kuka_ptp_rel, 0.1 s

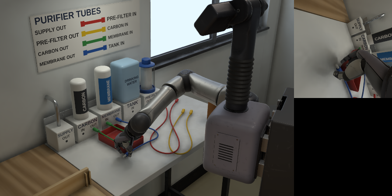R joints 92 32 75 117 -131 -89 88, 468 -35 26, -2 -23 -97, 100 -5 -1, 19, tips 13 18 104, 12 61 105, 6 37 62, -9 34 55. Torso joints 744. Base. Camera -151 869 767, 45 -79 -42, -87 -49 -1

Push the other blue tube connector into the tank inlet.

PTP_REL {A1 -0.23, A2 -0.06, A3 -0.29, A4 -0.20, A5 -0.33, A6 0.27, A7 0.13}
GRIP(18.5)
